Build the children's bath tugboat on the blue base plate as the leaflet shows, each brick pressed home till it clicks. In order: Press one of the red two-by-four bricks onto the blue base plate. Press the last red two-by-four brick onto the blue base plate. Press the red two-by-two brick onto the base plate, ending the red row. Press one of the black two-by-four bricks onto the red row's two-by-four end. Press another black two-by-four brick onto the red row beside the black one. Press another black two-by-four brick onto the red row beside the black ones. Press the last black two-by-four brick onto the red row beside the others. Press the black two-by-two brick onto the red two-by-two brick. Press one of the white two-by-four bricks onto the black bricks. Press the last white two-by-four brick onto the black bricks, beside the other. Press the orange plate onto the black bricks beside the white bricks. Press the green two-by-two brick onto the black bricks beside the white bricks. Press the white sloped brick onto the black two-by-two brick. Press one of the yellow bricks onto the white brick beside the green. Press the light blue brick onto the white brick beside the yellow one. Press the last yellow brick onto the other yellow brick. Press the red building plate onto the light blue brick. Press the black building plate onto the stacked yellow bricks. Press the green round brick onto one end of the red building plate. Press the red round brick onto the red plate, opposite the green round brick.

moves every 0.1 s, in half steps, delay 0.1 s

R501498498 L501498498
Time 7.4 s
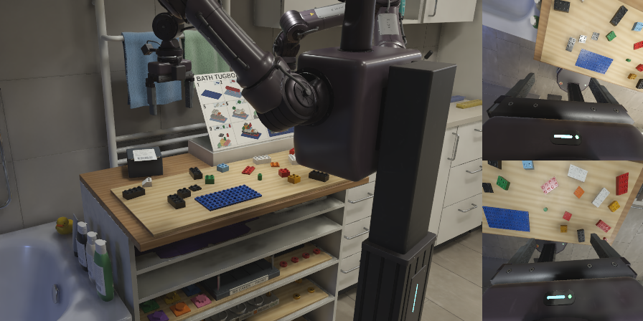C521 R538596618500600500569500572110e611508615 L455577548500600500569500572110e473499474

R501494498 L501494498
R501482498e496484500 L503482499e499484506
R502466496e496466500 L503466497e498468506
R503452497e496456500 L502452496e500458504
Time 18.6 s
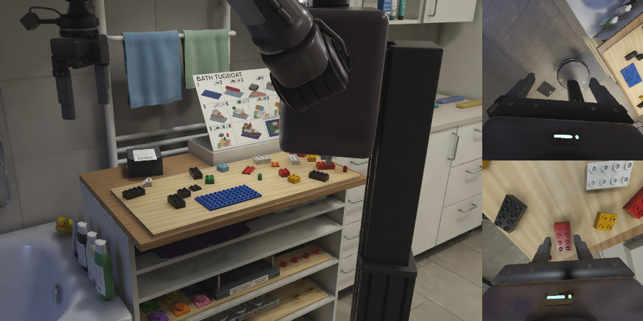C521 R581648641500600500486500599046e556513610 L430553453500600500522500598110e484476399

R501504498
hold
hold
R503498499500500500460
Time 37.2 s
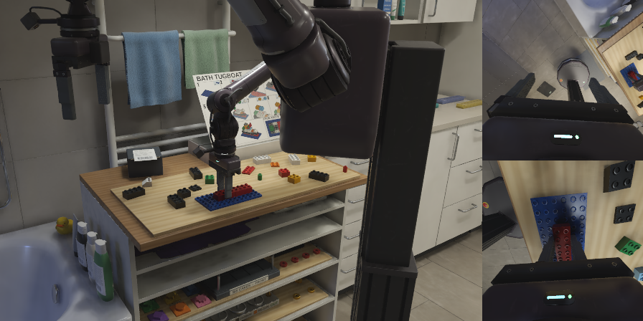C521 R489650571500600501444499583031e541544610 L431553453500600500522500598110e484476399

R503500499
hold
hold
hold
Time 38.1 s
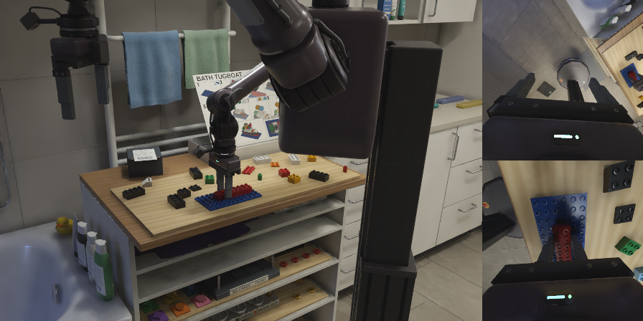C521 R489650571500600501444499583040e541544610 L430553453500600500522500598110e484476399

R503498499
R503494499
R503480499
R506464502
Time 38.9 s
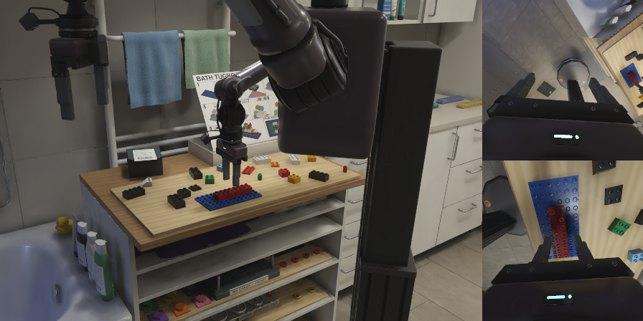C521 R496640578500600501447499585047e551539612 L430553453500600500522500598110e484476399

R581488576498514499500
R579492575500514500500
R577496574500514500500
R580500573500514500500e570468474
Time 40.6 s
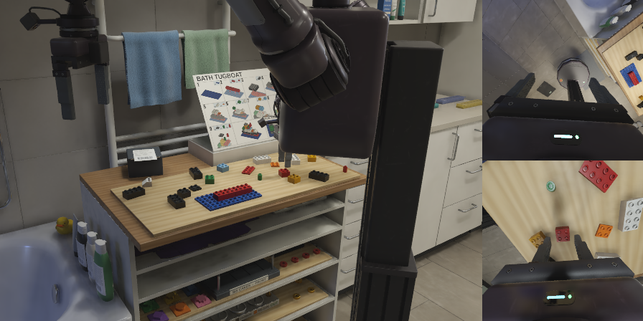C521 R541643622500600500471500596047e589519601 L430553453500600500522500598110e484476399

R501536498
R501534498
R501520498
hold
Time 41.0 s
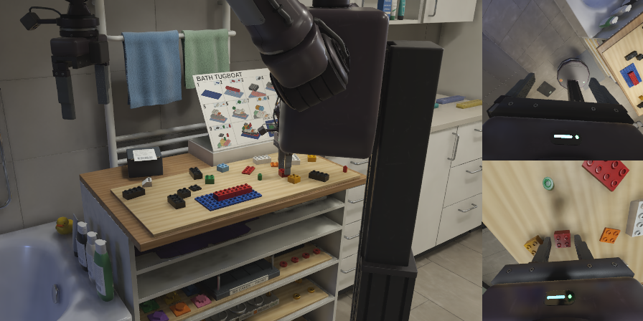C521 R541651622500600500471500596047e584522604 L430553453500600500522500598110e484476399

hold
R502498496
R501498498500500500460
R501500498500500500460
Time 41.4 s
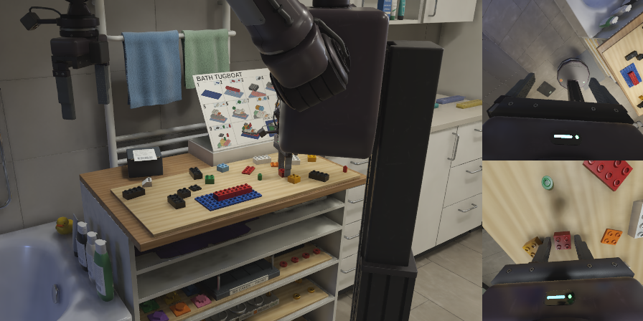C521 R541651622500600500471500596047e584522604 L430553453500600500522500598110e484476399

R501498498500500500460
hold
R503498497502500501469
hold
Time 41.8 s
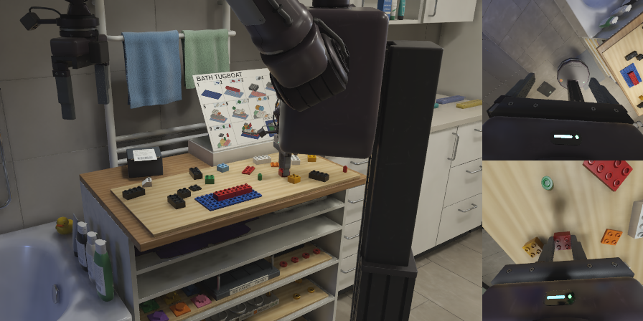C521 R541651622500600500471500596031e584522604 L430553453500600500522500598110e484476399

R501496498
R499480497e511500494
R493464491e520494489
R473454471500496500500e517496492
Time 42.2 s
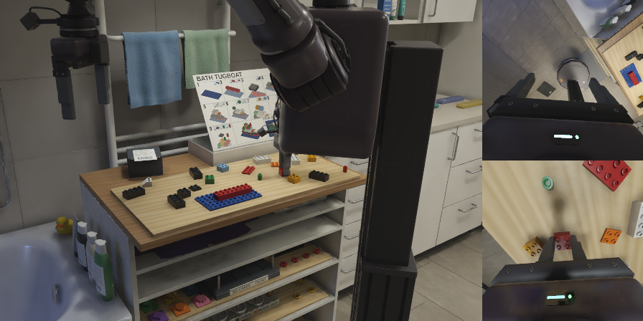C521 R541650622500600501471499596031e585522604 L430553453500600500522500598110e484476399

R449456447500492500500
R431464433500490500500
R423476426498490499500
R421482425498488499500
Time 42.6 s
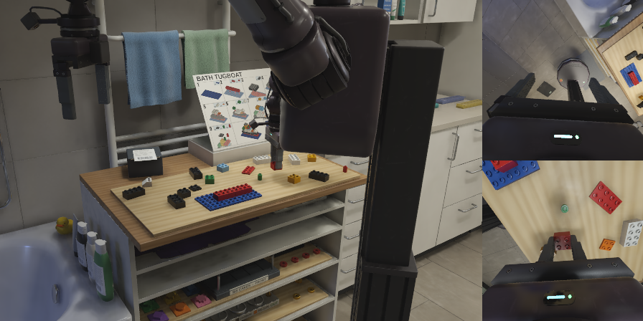C521 R531641612499600501466499594031e586522603 L430553453500600500522500598110e483475399

R422486423500488500500
R420490422500488500500
R420492422500488500500
R421496420500488500500
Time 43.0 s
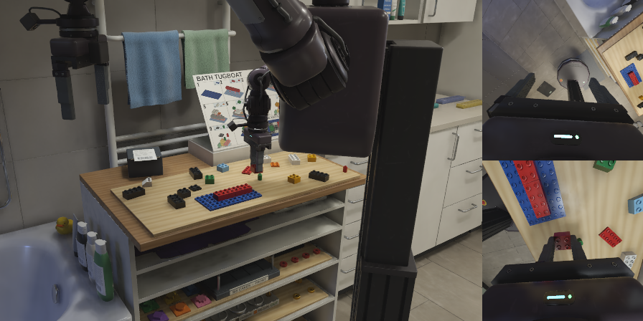C521 R513638596500600500458500591031e574528609 L430553453500600500522500598110e483475399

R421498420500488500500
R420500422500490500500
R421502425500490500500
R425506426500490500500
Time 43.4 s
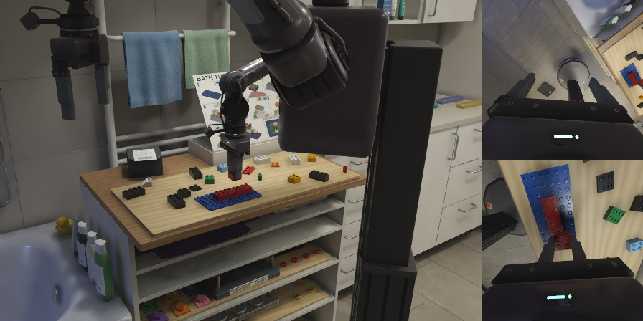C521 R497638581500600500451500587031e553537612 L430553453500600500522500598110e484475399

R432512431502490501500
R451516451e425522483
R473518471499496502500
R490512487
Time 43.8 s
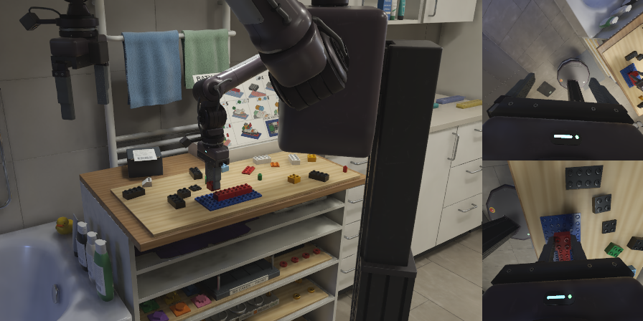C521 R481640566500600501445500583031e533544608 L430553453500600500522500598110e484475399

hold
hold
R503498499
R501500498
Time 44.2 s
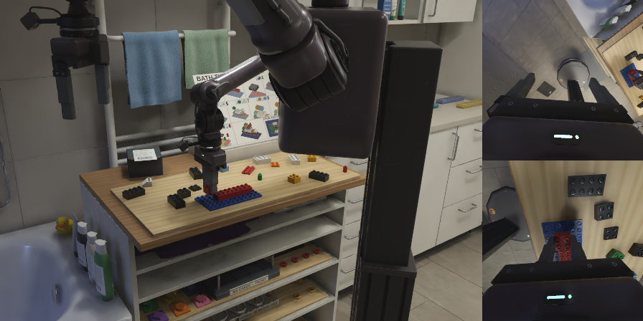C521 R479642564499600500444500583031e531545608 L430553453500600500522500598110e484476399

R501512498
R503524499
R504524500
R506518502
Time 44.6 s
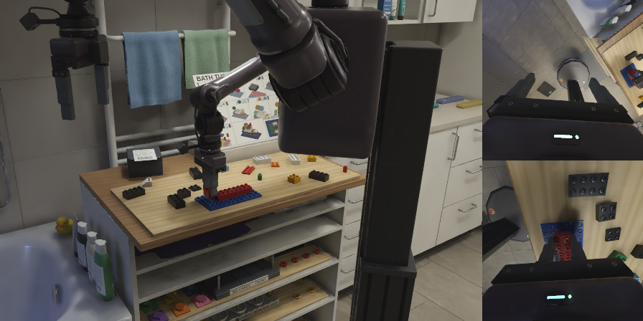C521 R479645564500600500444500583031e531546608 L430553453500600500522500598110e484476399

R506514502
R504508502
R503504497
hold
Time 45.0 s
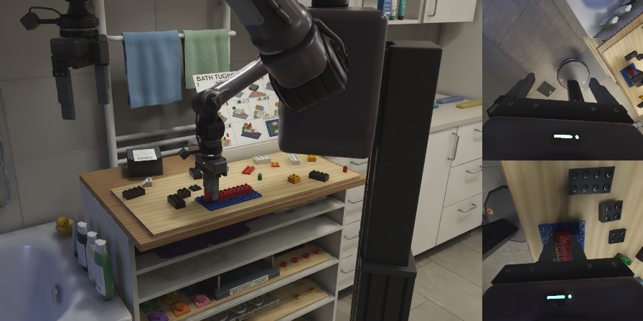C521 R479649565499600500444500583031e531547607 L430553453500600500522500598110e484476399

R501500498
R498500499
R499500497
R500500496
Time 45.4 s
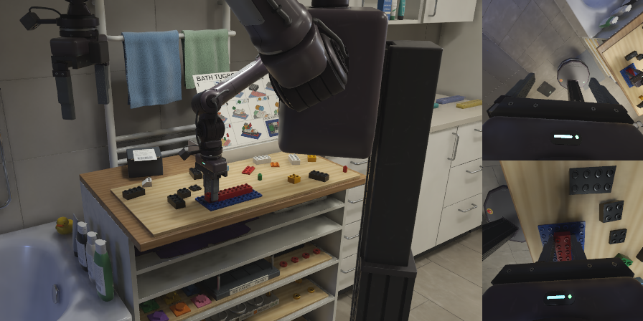C521 R480649565500600500444500583031e531547607 L430553453500600500522500598110e484476399

R497500497
R496500498
R498506499
R501512498
